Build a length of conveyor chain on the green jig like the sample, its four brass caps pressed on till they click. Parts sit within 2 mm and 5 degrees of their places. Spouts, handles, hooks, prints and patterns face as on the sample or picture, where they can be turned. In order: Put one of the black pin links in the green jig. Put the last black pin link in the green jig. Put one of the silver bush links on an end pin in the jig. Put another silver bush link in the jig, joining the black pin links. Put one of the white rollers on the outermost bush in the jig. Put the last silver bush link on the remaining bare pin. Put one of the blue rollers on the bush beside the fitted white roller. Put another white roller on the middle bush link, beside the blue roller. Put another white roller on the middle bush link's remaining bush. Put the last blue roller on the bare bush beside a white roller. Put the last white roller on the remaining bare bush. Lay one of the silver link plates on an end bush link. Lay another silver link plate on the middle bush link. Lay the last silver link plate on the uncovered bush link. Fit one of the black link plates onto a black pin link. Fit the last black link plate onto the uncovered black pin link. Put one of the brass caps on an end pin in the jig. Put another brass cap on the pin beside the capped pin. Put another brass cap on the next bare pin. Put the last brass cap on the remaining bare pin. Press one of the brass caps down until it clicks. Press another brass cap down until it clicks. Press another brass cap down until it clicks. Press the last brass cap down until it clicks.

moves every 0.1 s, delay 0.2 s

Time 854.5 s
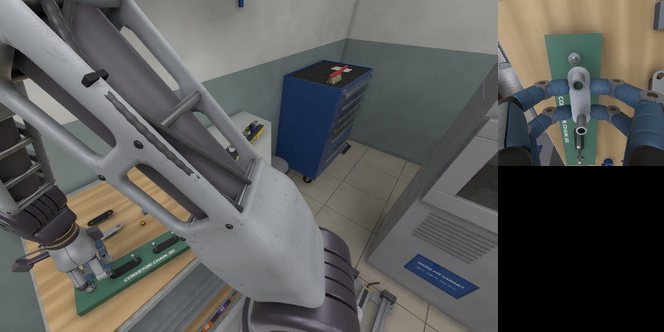C540 R403631306500600501440499580019t518481630i518516630m482517630r482482630e452490293

hold
hold
hold
R499501500
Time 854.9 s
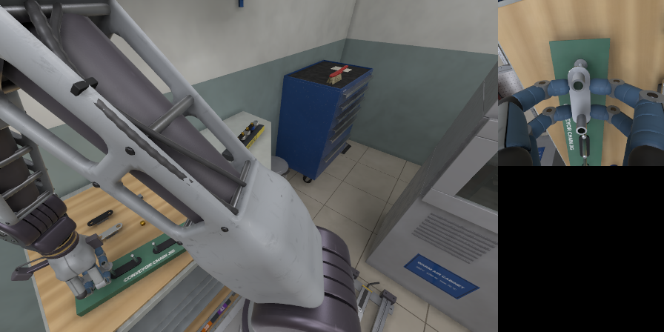C540 R403632305500600500441500581019t518481630i518516630m482517630r482482630e452490293

R499502500
R499502501
R500502501500501500500
R500504501
R500506500
